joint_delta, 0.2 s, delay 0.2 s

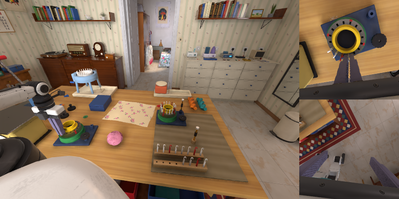R joints 129 46 -101 93 -62 106 -132, 433 -250 383, 0 0 -100, 0 -100 0, 128. L joints 93 124 -101 83 89 -82 -4, 108 717 94, 0 0 -100, 58 -81 0, 6. Torso joints 383. Base. Head 46 32. Camera 133 64 574, 59 61 -52, 72 -70 0

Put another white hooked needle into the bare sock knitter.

R505495502490504508497500 L470506588513509436504502 T493 B500500500 E499500
